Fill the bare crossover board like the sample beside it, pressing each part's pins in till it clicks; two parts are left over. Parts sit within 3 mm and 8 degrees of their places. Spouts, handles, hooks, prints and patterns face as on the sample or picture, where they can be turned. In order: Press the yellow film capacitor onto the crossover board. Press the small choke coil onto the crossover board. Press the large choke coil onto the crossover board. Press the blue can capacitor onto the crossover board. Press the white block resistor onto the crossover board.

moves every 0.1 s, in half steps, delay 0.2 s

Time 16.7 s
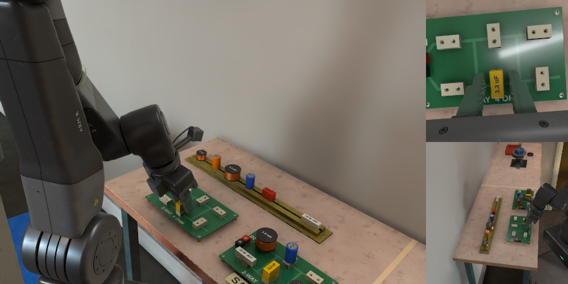C528 R490635421527593525568500427028e446506361

hold
hold
R501488502502500499500
R501472504502500499515
R499452514500506500500
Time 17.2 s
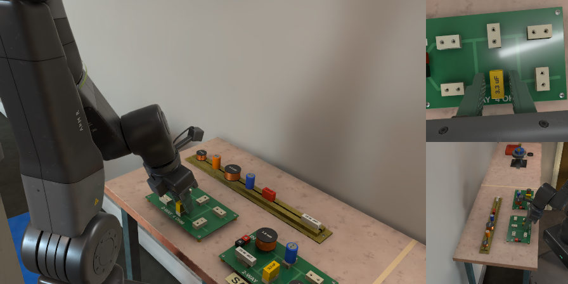C528 R490634421527593525568500427028e446506362

R499438527500512500500
R499438548502520499500
R501450568502530499500
R502468585502534499500
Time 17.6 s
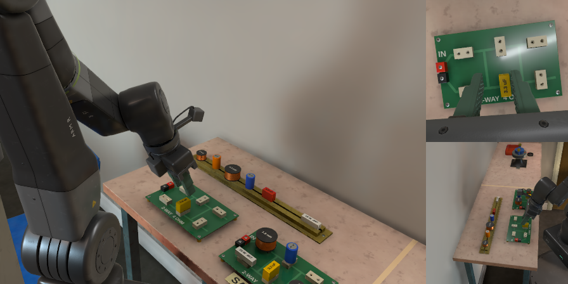C528 R490621427530592524562500421043e445507351

R505482591502534496500
R503494592502534496500
R503504592503534497500
R505510591502534496500
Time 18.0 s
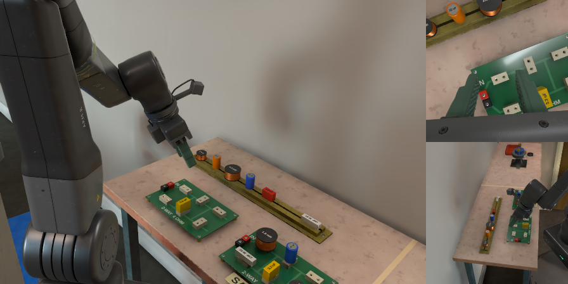C528 R491616444537592517542500409043e448506363

R505514588502534496500
R506518587502532496500
R508522583500532497500
R509522569502528499500
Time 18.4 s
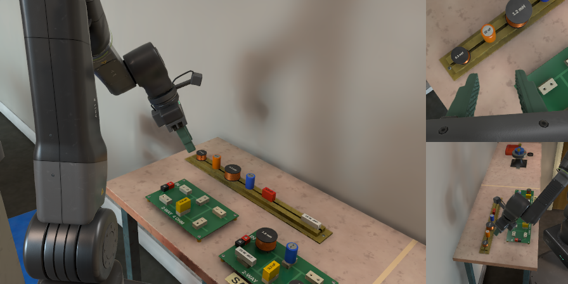C528 R492619466543590506514500401043e450509395

R508518552502520499500
R508512528502512499500
R505506512502506499500
R504502502
